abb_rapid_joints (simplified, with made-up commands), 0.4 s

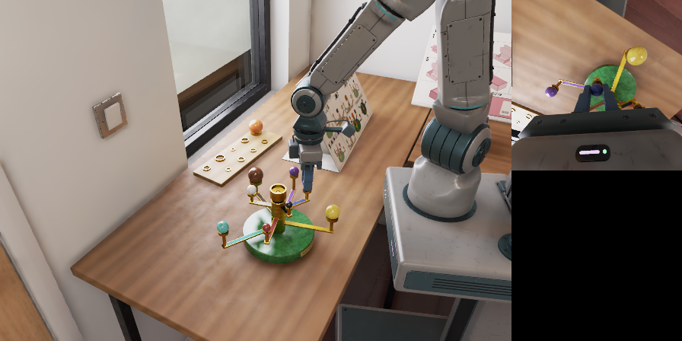R joints -50 12 -49 139 15 35 -23, 373 19 147, 0 0 -100, -19 98 0, 22. Torso joints 570. Base. Camera 338 831 758, 16 -80 -58, -98 -17 -3
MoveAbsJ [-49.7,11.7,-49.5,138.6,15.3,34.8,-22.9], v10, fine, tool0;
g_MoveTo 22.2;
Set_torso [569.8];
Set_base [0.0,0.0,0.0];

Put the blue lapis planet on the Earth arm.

MoveAbsJ [-48.4,13.0,-48.2,139.1,17.4,33.5,-24.8], v30, fine, tool0;
g_MoveTo 0.2;
Set_base [0.1,0.0,0.0];
